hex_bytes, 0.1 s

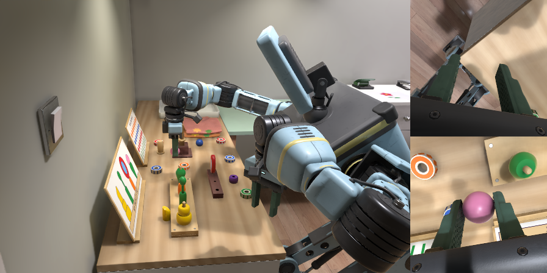R -100 519 1099, 0 100 1, 11 1 -99, 35. L 161 475 686, 0 100 -1, -69 0 72, 44. Base. Camera 647, 1 39 92, 100 -2 0

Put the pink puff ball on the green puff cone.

83A8E67AB800800800C7480080080080080080098F800800800
